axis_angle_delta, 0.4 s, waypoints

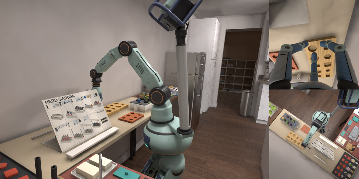R 372 -345 120, 1 -1 -100, 14 -99 1, 38, tips 0 -27 147, 23 14 147, -23 14 147. Base. Camera 411 1024 517, -25 -95 -19, -97 24 3

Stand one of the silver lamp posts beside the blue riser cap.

position: 13.0 7.0 -2.1; rotation: 0.04 -0.01 1.00 14.1; gripper: 3.8; thumb: 0.0 0.0 0.0; index: 0.0 0.0 0.0; middle: 0.0 0.0 0.0
base: 0.0 0.0 0.0
